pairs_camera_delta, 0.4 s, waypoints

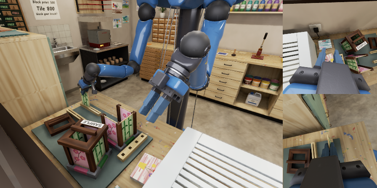R -375 -12 968, -49 54 68, 62 -34 71, 6. L 19 56 415, -55 83 8, -52 -42 74, 28. Base. Camera 590, 0 -87 -49

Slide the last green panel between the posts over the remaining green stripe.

R: position x=+4 y=-32 z=-24 rotation rx=+0.0 ry=-2.3 rz=-1.3 grip=-6 | L: position x=+0 y=+0 z=+0 | base forward=+0 left=+0 turn_left=+0.0
